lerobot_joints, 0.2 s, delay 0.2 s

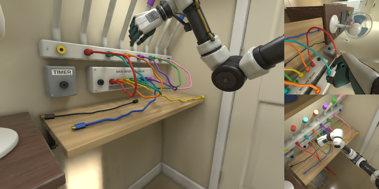R joints 49 37 113 46 -95 -73, 595 -384 1072, 70 -46 -55, 39 89 -24, 11, tips 15 28 125, 15 66 125, 7 44 74, -10 40 66, -21 39 60. Torso joints 255. Base. Camera 342 155 979, 37 -91 -20, -92 -38 3
{"j1.pos": 48.6, "j2.pos": 36.9, "j3.pos": 112.5, "j4.pos": 45.9, "j5.pos": -94.6, "j6.pos": -73.1, "grip.pos": 12, "thumb_x.pos": 14.8, "thumb_y.pos": 28.2, "thumb_z.pos": 124.5, "index_x.pos": 15.2, "index_y.pos": 65.7, "index_z.pos": 125.5, "middle_x.pos": 6.5, "middle_y.pos": 43.5, "middle_z.pos": 74.4, "ring_x.pos": -10.1, "ring_y.pos": 40.0, "ring_z.pos": 65.8, "little_x.pos": -21.4, "little_y.pos": 39.2, "little_z.pos": 59.7, "t1.pos": 255.3, "forward.pos": 0.0, "left.pos": 0.0, "turn_left.pos": 0.0}

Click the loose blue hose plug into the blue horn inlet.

{"j1.pos": 48.0, "j2.pos": 36.0, "j3.pos": 116.8, "j4.pos": 46.6, "j5.pos": -98.4, "j6.pos": -55.9, "grip.pos": 12, "thumb_x.pos": 15.0, "thumb_y.pos": 28.1, "thumb_z.pos": 124.5, "index_x.pos": 15.1, "index_y.pos": 65.9, "index_z.pos": 125.5, "middle_x.pos": 5.7, "middle_y.pos": 43.7, "middle_z.pos": 74.6, "ring_x.pos": -10.2, "ring_y.pos": 39.9, "ring_z.pos": 65.8, "little_x.pos": -21.2, "little_y.pos": 39.2, "little_z.pos": 59.7, "t1.pos": 255.3, "forward.pos": 0.0, "left.pos": -0.1, "turn_left.pos": 0.0}
